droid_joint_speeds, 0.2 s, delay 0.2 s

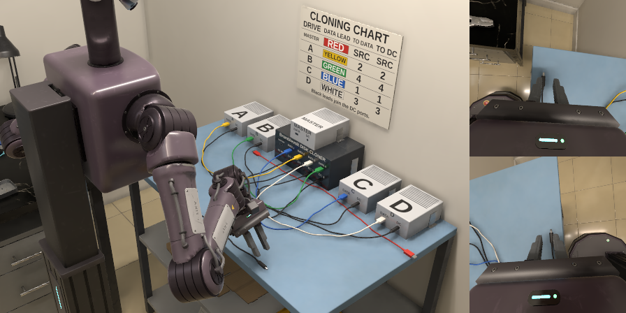R joints -23 43 -24 134 -9 -101 142, 298 -263 61, 18 -43 -89, -98 0 -20, 22. L joints -43 24 12 132 5 -82 95, 300 410 62, 19 43 -88, 98 -3 20, 22. Torso joints 793. Base. Camera -398 -1091 995, 51 69 -52, 80 -60 -1

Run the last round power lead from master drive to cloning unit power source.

[0.15, -0.43, 0.05, -0.40, 0.01, -0.20, -0.43, 0.80, 0.34, 0.10, -0.22, -0.37, -0.04, -0.33, 0.02, 0.80, 0.000, 0.000, 0.000, 0.00]
